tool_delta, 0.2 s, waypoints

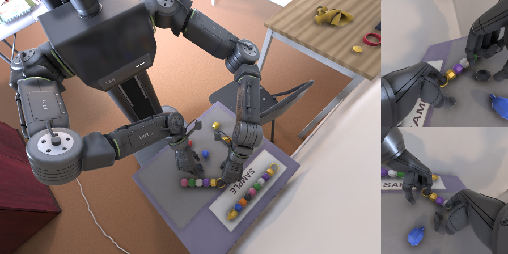R -33 674 185, 34 94 2, 5 1 -100, 23, tips 13 15 104, 12 64 105, 6 37 62, -8 33 55, -18 33 50. L 48 693 156, -23 97 10, 18 -5 98, 26, tips 13 -12 105, 13 -66 106, 5 -37 62, -9 -34 55, -18 -33 50. Base. Camera 711, -8 89 45, 100 9 0

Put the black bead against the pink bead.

R493500517500500501495t500504500i500495500m500499499r500500499l500500500 L500500500500500500501t500500500i501500500m500500500r500499500l500500500 B500500500
